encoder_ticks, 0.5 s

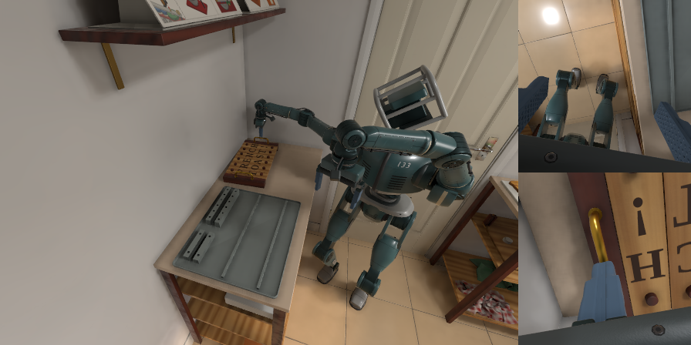R joints 92 117 -84 45 -96 95 -12, -1 -804 100, 0 0 -100, 87 49 0, 0. L joints 138 -9 -127 46 -28 99 -136, 480 -34 359, 0 0 -100, 0 -100 0, 110. Torso joints 360. Base. Camera 1024 170 854, -57 -56 -60, -69 72 -1
3090,3381,1096,2564,956,3130,1915,0,3622,1940,605,2571,1734,3173,497,110,360,0,0,2048

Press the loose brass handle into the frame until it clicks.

3107,3382,1065,2565,962,3113,1916,0,3621,1940,605,2570,1734,3173,497,110,360,0,0,2048
